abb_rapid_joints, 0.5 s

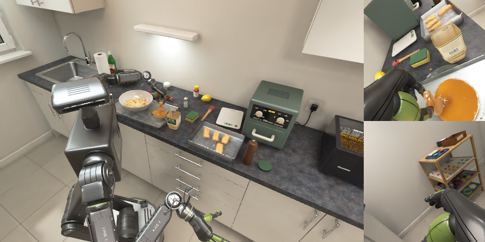R joints 9 60 -20 128 -8 -90 152, 487 -419 110, 90 -4 -43, -4 -100 0, 96, tips 15 -12 123, 21 106 124, 4 106 126, -13 107 121, -27 101 104. L joints 85 103 -86 98 115 -59 -39, 363 513 98, 0 -4 -100, -89 46 -2, 8, tips 15 -31 124, 15 -64 125, 7 -44 69, -10 -41 62, -21 -40 56. Torso joints 441. Base. Camera 255 -701 911, 16 76 -63, 98 -21 1
T_ROB_R: MoveAbsJ [9.5,60.4,-19.6,128.2,-7.7,-89.5,151.8], vmax, fine, tool0;
T_ROB_R: g_MoveTo 96.0;
T_ROB_R: Set_thumb [15.3,-12.4,123.0];
T_ROB_R: Set_index [20.9,106.2,124.0];
T_ROB_R: Set_middle [3.9,106.3,125.5];
T_ROB_R: Set_ring [-12.6,106.7,121.5];
T_ROB_R: Set_little [-27.3,101.2,103.9];
T_ROB_L: MoveAbsJ [85.3,103.3,-86.1,97.7,115.3,-59.0,-39.3], vmax, fine, tool0;
T_ROB_L: g_MoveTo 8.0;
T_ROB_L: Set_thumb [15.0,-30.7,124.1];
T_ROB_L: Set_index [15.2,-63.7,125.4];
T_ROB_L: Set_middle [6.7,-43.8,69.4];
T_ROB_L: Set_ring [-9.6,-40.9,61.7];
T_ROB_L: Set_little [-21.0,-40.4,55.9];
Set_torso [441.2];
Set_base [0.0,0.0,0.0];

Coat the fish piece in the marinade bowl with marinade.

T_ROB_R: Set_thumb [15.1,-13.0,123.2];
T_ROB_R: Set_index [20.9,106.4,124.1];
T_ROB_R: Set_middle [3.8,106.5,125.5];
T_ROB_R: Set_ring [-12.5,105.8,121.5];
T_ROB_R: Set_little [-28.2,104.3,102.0];
T_ROB_L: MoveAbsJ [82.8,102.8,-89.5,97.4,114.7,-52.7,-41.9], vmax, fine, tool0;
T_ROB_L: g_MoveTo 4.5;
T_ROB_L: Set_thumb [15.5,-32.6,123.5];
T_ROB_L: Set_index [15.5,-61.0,124.8];
T_ROB_L: Set_middle [6.6,-43.9,69.7];
T_ROB_L: Set_ring [-9.7,-40.8,61.7];
T_ROB_L: Set_little [-20.6,-40.4,56.0];
